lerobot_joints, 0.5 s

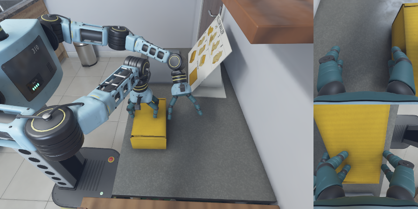R joints 89 13 -93 84 88 -86 -110, 472 8 950, 2 0 -100, -100 -3 -2, 76, tips 19 -46 131, 19 45 132, -19 46 131, -19 -46 131. L joints 74 19 -81 50 109 -56 23, 642 30 923, 18 -63 -75, -98 -13 -12, 112, tips 19 66 131, 19 -66 132, -19 -66 131, -19 66 131. Torso joints 710. Base. Camera 586 -464 1494, -8 69 -72, 100 8 -4
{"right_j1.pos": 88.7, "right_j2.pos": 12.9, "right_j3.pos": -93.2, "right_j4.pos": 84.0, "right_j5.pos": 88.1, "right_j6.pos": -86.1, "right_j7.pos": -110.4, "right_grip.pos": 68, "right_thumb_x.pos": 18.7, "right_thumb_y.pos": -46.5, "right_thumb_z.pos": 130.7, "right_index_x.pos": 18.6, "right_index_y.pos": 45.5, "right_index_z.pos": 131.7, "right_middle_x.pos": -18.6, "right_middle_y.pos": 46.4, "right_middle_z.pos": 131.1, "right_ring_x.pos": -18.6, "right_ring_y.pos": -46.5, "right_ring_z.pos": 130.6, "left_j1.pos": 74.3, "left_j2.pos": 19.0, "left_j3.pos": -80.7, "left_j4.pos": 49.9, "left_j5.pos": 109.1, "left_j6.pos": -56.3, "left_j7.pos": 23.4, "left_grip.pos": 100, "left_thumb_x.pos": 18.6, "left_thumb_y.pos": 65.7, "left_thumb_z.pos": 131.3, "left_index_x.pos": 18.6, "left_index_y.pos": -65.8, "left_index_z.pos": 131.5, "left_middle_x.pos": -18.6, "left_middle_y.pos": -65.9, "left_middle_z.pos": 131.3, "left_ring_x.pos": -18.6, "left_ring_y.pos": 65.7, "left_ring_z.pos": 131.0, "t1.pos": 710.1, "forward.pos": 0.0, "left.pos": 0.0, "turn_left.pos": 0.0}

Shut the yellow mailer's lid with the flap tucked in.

{"right_j1.pos": 88.4, "right_j2.pos": 12.4, "right_j3.pos": -92.7, "right_j4.pos": 82.1, "right_j5.pos": 89.7, "right_j6.pos": -87.2, "right_j7.pos": -111.9, "right_grip.pos": 74, "right_thumb_x.pos": 18.4, "right_thumb_y.pos": -52.9, "right_thumb_z.pos": 132.6, "right_index_x.pos": 18.6, "right_index_y.pos": 54.8, "right_index_z.pos": 131.2, "right_middle_x.pos": -18.6, "right_middle_y.pos": 55.7, "right_middle_z.pos": 131.1, "right_ring_x.pos": -18.6, "right_ring_y.pos": -53.0, "right_ring_z.pos": 132.2, "left_j1.pos": 75.0, "left_j2.pos": 18.7, "left_j3.pos": -80.2, "left_j4.pos": 48.3, "left_j5.pos": 109.6, "left_j6.pos": -57.5, "left_j7.pos": 22.4, "left_grip.pos": 100, "left_thumb_x.pos": 18.6, "left_thumb_y.pos": 66.0, "left_thumb_z.pos": 131.2, "left_index_x.pos": 18.6, "left_index_y.pos": -66.2, "left_index_z.pos": 131.3, "left_middle_x.pos": -18.6, "left_middle_y.pos": -66.2, "left_middle_z.pos": 131.4, "left_ring_x.pos": -18.6, "left_ring_y.pos": 65.6, "left_ring_z.pos": 130.9, "t1.pos": 709.6, "forward.pos": 0.1, "left.pos": 0.0, "turn_left.pos": 0.0}
